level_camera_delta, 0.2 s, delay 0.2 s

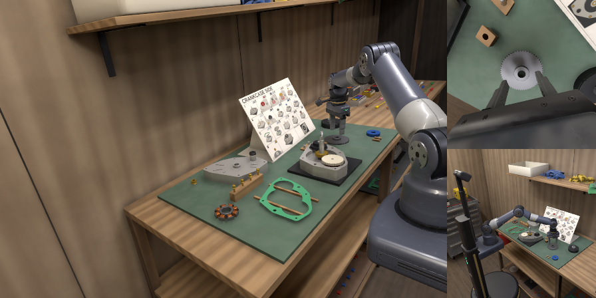R 457 515 1249, 0 100 0, -27 0 96, 59. Base. Camera 581, -5 40 92, 99 13 0

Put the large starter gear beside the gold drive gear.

R499507500501500500500
